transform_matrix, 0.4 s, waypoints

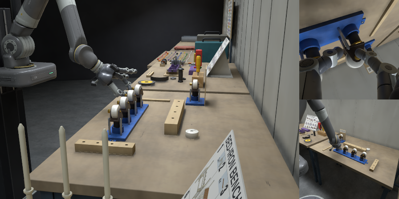R 600 72 97, 60 45 -66, -15 88 46, 24, tips 0 -25 176, 30 125 157, 0 23 178, -30 121 160. Base. Camera 1142 -1265 443, -30 92 -26, 95 31 -1
matrix: -0.789 -0.145 0.598 0.600 0.179 0.875 0.449 0.072 -0.588 0.461 -0.664 0.097; gripper: 0.024; thumb: 0.000 -0.025 0.176; index: 0.030 0.125 0.157; middle: 0.000 0.023 0.178; ring: -0.030 0.121 0.160
base: 0.000 0.000 0.000

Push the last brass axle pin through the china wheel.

matrix: -0.796 -0.131 0.591 0.583 0.183 0.878 0.442 0.061 -0.577 0.460 -0.675 0.107; gripper: 0.022; middle: 0.000 0.021 0.178; ring: -0.030 0.126 0.156
